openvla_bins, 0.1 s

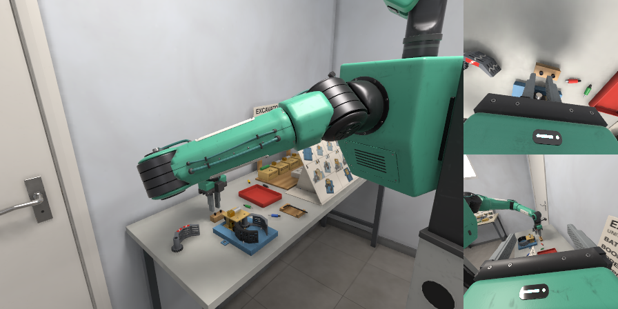R 375 -264 1166, -87 25 -43, -49 -29 82, 110. L -67 205 982, 5 95 31, 64 -27 72, 22. Base. Camera 546, -5 -95 -30

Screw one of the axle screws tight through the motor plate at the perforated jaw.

128 128 128 128 128 128 255 128 131 130 128 128 128 51 128 128 128
